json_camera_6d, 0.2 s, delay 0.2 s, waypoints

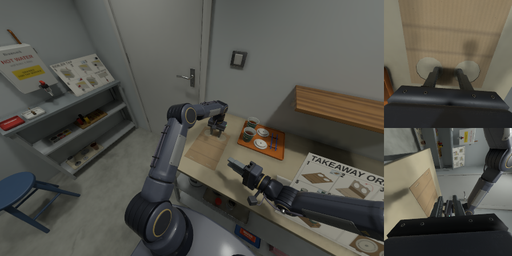R 173 153 567, -66 -38 65, -15 -78 -61, 24. L 161 42 884, 0 71 71, -87 -34 35, 46. Base. Camera 664, 0 -71 -70
{"right": {"position": [0.173, 0.153, 0.567], "rotation": [-0.740, 0.496, -0.453, -0.149, -0.779, -0.609], "gripper": 0.024}, "left": {"position": [0.161, 0.042, 0.884], "rotation": [-0.489, 0.619, -0.615, -0.872, -0.343, 0.348], "gripper": 0.046}, "base": [0.000, 0.000, 0.000]}

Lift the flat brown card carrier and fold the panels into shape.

{"right": {"position": [0.173, 0.153, 0.568], "rotation": [-0.740, 0.496, -0.454, -0.149, -0.780, -0.608], "gripper": 0.024}, "left": {"position": [0.160, 0.046, 0.886], "rotation": [-0.491, 0.616, -0.615, -0.871, -0.341, 0.354], "gripper": 0.000}, "base": [0.000, 0.001, 0.001]}
